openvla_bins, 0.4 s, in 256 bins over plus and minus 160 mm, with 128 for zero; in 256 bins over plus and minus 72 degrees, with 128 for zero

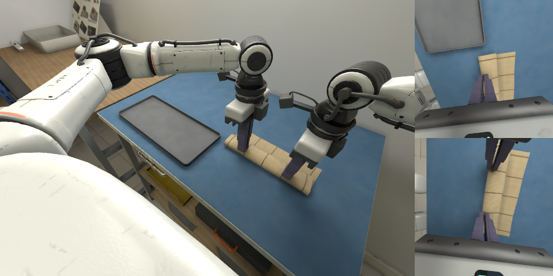R 213 91 460, -5 66 75, 65 -55 53, 5. L 107 24 525, 5 73 68, 65 -55 53, 5. Base. Camera 1230, 0 -70 -72

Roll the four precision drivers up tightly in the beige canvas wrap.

142 121 144 128 128 128 14 141 122 144 128 128 128 15 128 128 128
